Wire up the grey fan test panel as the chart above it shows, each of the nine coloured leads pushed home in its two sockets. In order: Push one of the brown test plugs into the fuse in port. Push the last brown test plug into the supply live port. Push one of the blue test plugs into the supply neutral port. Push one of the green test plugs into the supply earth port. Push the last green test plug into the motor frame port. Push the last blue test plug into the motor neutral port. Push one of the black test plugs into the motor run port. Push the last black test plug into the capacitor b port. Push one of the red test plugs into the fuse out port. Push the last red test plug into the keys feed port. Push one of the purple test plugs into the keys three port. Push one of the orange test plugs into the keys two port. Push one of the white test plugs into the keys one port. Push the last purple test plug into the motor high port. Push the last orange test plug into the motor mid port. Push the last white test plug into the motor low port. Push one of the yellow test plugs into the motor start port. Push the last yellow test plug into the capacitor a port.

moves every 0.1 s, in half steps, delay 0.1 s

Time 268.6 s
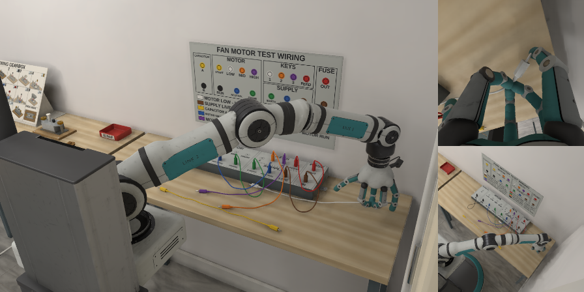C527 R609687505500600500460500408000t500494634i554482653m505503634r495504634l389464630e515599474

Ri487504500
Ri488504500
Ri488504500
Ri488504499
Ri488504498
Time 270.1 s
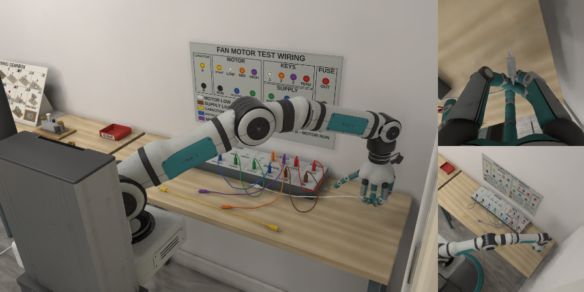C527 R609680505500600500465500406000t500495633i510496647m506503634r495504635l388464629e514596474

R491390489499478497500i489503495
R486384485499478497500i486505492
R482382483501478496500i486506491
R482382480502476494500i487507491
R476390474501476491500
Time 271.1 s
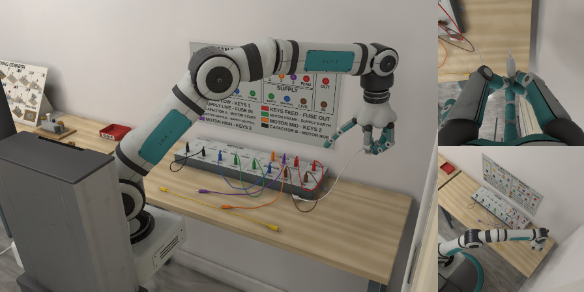C527 R594628486507600501507501400000t500494633i510497647m505503634r495505635l388464629e491561462

R433444421496476502500
R431448424496478502500
R419458438497478501500
R408470457497476498500
R396484478498476496500
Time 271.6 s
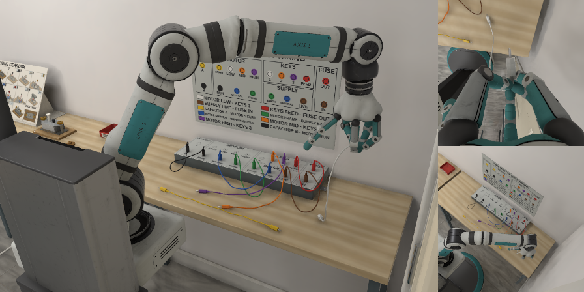C527 R574616468507600500529498404000t500494633i510497648m505503634r495505635l388464629e468547454

R387494491498478496500
R382500499496478495500
R381502501496478495500
R383504505497478498500
R389504507497476498500
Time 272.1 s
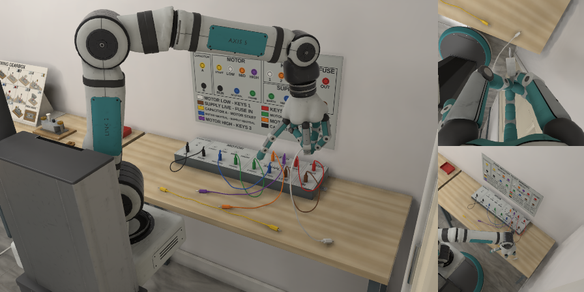C527 R539617468513599499551493414000t500494633i510497648m505503634r494505635l388464629e436540449

R409508523496474495500
R435514543494474491500
R465522568493472488500
R491528588492468487500
R506532598490466486500
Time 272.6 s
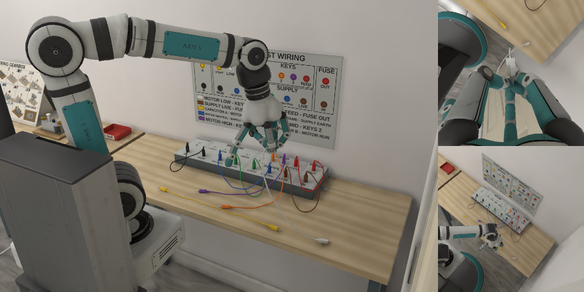C527 R527621481523597498569482430000t500494633i510497648m505503634r494505635l388464629e422541443

R508532602491468484500
R506532601491468484500
R506532601490468483500
R508532602487468484500
R508532602487468484500
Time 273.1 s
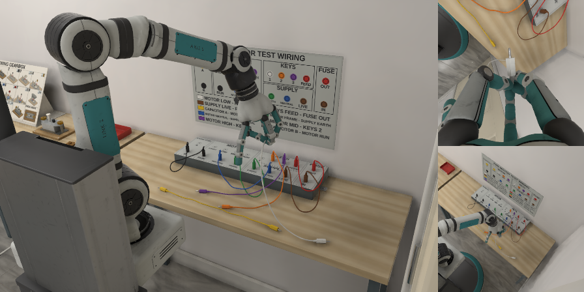C527 R529630509539592496582464456000t500495633i510497648m505503634r494505635l388464629e434540447

R508532602487468484500
R507532599485468483500
R507532599484470484500
R507532599482472483500
R506532601482472483500
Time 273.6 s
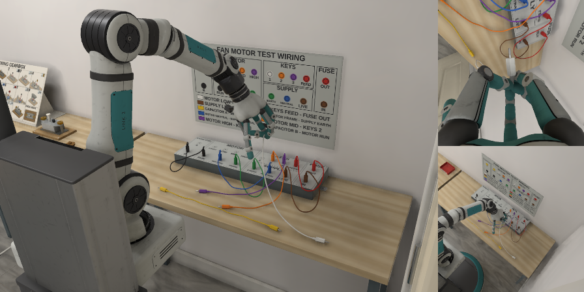C527 R532639537553584495584446487000t500495633i510497648m505504634r494505635l388464629e446542465

R505532600481470485500
R506532598480472484500
R508532598480474484500
R511538594480476484500
R512546588479478481500
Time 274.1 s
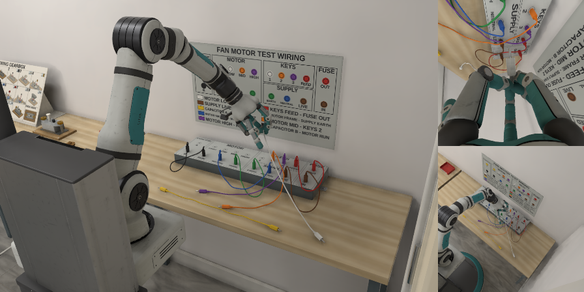C527 R534648565566574494574436519000t500495633i510497648m505504634r494505635l388464629e454551488

R517558582481482478500
R520568577484484477500
R522576561487488479500
R522580542491492484500
R519568522497496491500
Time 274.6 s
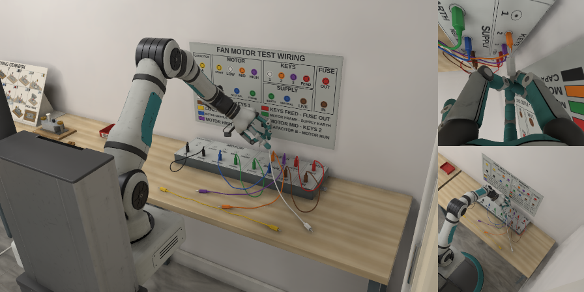C527 R539667584580560493558428538000t500495633i510497648m505504634r494505635l388464629e459570511

R513548506
R508524498501498498500
R505508496
hold
hold
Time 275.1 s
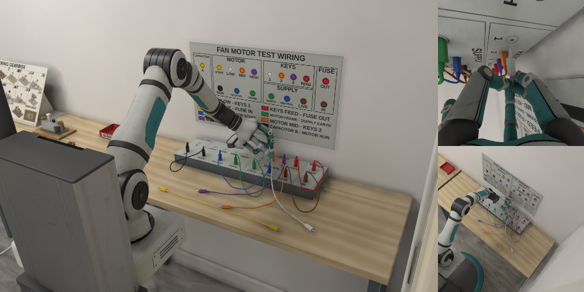C527 R541674585581558494556427539000t500495633i510497648m505504634r494505635l388464629e461575514

hold
hold
R501498496
R503498495
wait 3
Ri507498501
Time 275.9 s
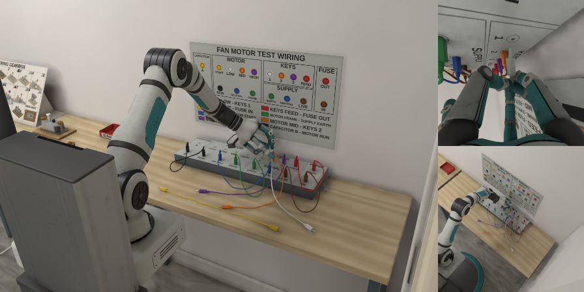C527 R541674585581559494556427539000t500495633i510497648m505504634r494505635l388464629e461574514

hold
Ri507498501
Ri507498500
Ri507497500
Ri507497500
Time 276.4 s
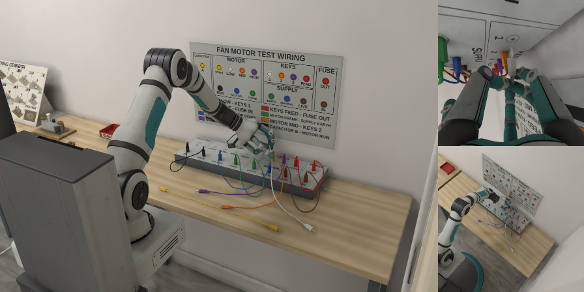C527 R541674585581559494556427539000t500495633i519494648m505504634r494505635l388464629e461574514

Ri507498500
Ri507498499
Ri507498499
Ri504498499
hold
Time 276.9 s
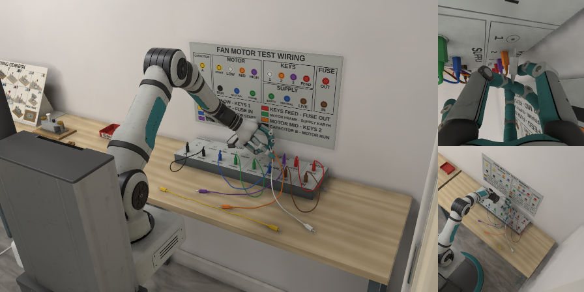C527 R541674585581559494556427539000t500494634i528491647m505503633r494504634l388464629e461574514

hold
hold
hold
R491500496
R481502496
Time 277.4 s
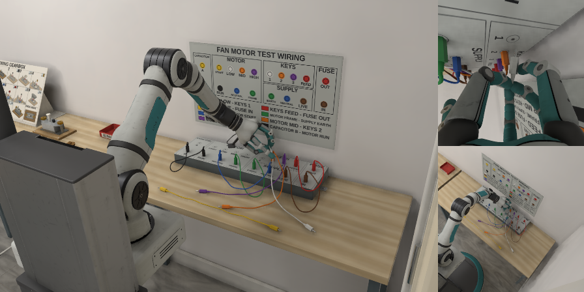C527 R540675585581559494556427539000t500494633i529490647m505503633r494503634l388464629e461574514

R478502497
R483504496
R491506496
R498506496
R501504498
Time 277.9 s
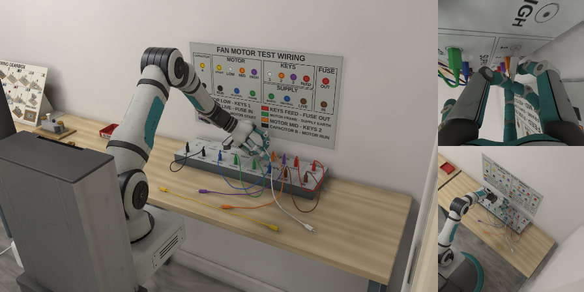C527 R536676584581558494556427539000t500494633i529490647m505503633r494503634l388464629e459574515

R501502498
hold
hold
hold
hold
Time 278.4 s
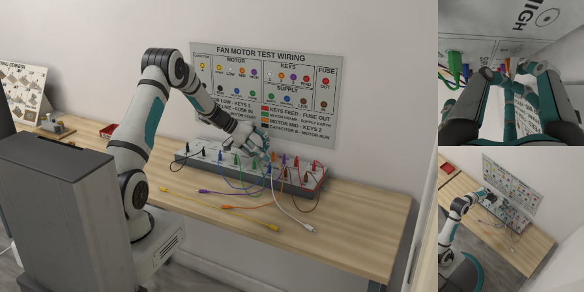C527 R537677585581559494556427539000t500494633i529490647m505503633r494503634l388464629e459574515

hold
R499498504
R499498512
R498498513
R498500513
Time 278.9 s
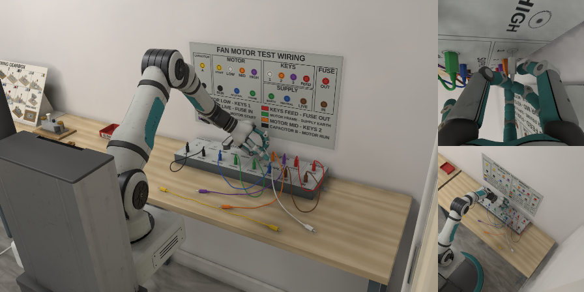C527 R536677587581559494556427539000t500494633i529490647m505503633r494503634l388464629e459576516

R500504507
R500508500
R501514496
R501518496
R502518494
